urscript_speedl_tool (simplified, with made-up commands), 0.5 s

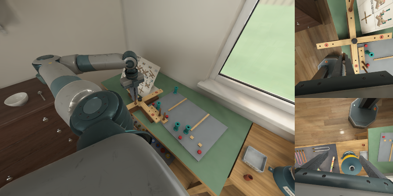R 628 299 -91, 0 100 0, -47 0 88, 128. L -83 502 496, 1 100 0, 81 -1 58, 10. Base. Head 62 45. Camera 690, 0 71 70, 100 0 0

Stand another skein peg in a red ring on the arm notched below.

right: speedl(in_tool([0.000, 0.000, 0.000, 0.00, 0.00, 0.00]), a=5)
right: rq_move(0)
left: speedl(in_tool([0.080, -0.148, 0.049, 0.00, 0.00, 0.00]), a=5)
left: rq_move(255)
set_base([0.000, 0.000, 0.000])
set_head([0.00, 0.00])
